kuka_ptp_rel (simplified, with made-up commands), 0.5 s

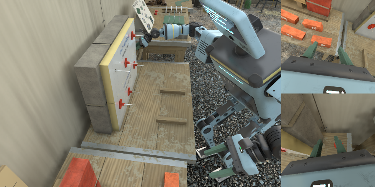R joints -45 70 76 89 -84 30 -12, 441 -754 171, 80 -21 -57, -24 -97 2, 40. L joints 74 72 -17 120 -102 67 14, 555 348 288, 72 -34 -61, -42 -91 1, 68. Torso joints 283. Base. Camera 863 558 862, -25 -72 -65, -93 36 -4

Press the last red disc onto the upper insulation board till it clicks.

R: PTP_REL {A1 14.69, A2 11.71, A3 -29.95, A4 -22.05, A5 36.68, A6 -7.36, A7 -31.70}
